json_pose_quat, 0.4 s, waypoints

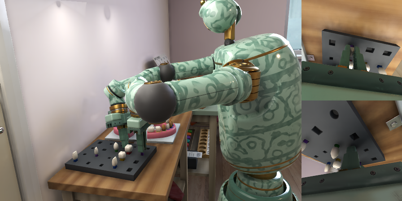R 510 185 37, -23 34 -91, -52 -83 -17, 0. L 432 224 49, 0 0 -100, 14 99 0, 10. Base. Camera 191 987 432, 25 -93 -26, -97 -24 -5
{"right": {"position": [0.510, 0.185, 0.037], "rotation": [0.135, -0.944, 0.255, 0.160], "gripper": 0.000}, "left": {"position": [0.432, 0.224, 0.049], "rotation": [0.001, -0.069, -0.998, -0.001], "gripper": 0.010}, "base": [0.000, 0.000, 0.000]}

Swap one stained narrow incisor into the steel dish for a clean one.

{"right": {"position": [0.510, 0.185, 0.029], "rotation": [0.133, -0.945, 0.254, 0.158]}, "left": {"position": [0.433, 0.224, 0.051], "rotation": [0.001, -0.088, -0.996, -0.001], "gripper": 0.000}}
